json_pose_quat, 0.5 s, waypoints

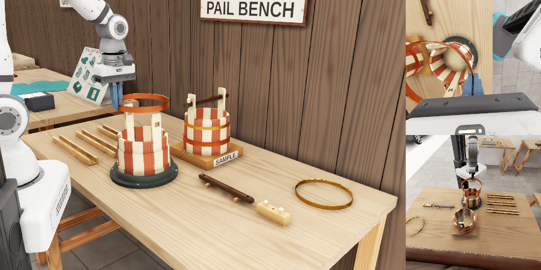R 279 -254 257, 0 1 -100, -57 82 1, 2. Base. Camera -790 -354 547, 93 -14 -35, -15 -99 1
{"arm": {"position": [0.279, -0.254, 0.257], "rotation": [0.000, -0.296, 0.955, 0.005], "gripper": 0.002}, "base": [0.000, 0.000, 0.000]}

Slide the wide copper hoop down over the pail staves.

{"arm": {"position": [0.280, -0.255, 0.201], "gripper": 0.000}}
